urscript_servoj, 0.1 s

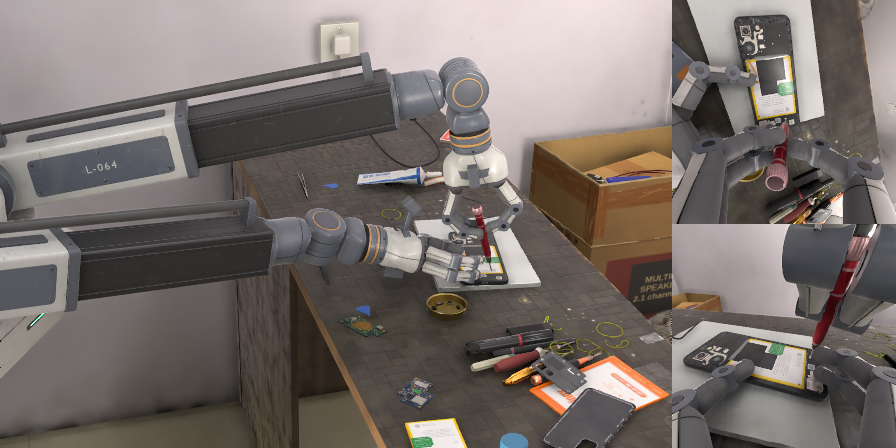R joints -50 80 272 108 20 -23, 690 473 29, 83 48 -26, 53 -83 15, 60, tips 0 -39 138, 12 38 139, -12 38 139. L joints 23 100 266 0 -89 166, 716 450 85, 18 7 -98, 97 15 19, 0, tips 0 11 129, 12 -6 130, -12 -7 130. Torso joints 440. Camera 944 -1046 875, -26 85 -46, 95 30 1
servoj([-0.8765, 1.4024, 0.272, 1.8896, 0.3564, -0.3943]) # right
rq_move(133) # right
set_thumb([0.000, -0.039, 0.138]) # right
set_index([0.012, 0.038, 0.139]) # right
set_middle([-0.012, 0.038, 0.139]) # right
servoj([0.3996, 1.7402, 0.266, 0.0039, -1.5488, 2.8971]) # left
rq_move(254) # left
set_thumb([0.000, 0.011, 0.129]) # left
set_index([0.012, -0.006, 0.130]) # left
set_middle([-0.012, -0.007, 0.130]) # left
set_torso([0.440])

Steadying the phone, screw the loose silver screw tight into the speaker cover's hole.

servoj([-0.8771, 1.4014, 0.273, 1.8872, 0.3575, -0.3951]) # right
rq_move(130) # right
set_thumb([0.000, -0.041, 0.138]) # right
servoj([0.3995, 1.7371, 0.266, 0.0040, -1.5458, 2.8971]) # left
rq_move(255) # left
set_thumb([0.000, 0.008, 0.128]) # left
set_index([0.012, -0.005, 0.130]) # left
set_middle([-0.012, -0.005, 0.129]) # left
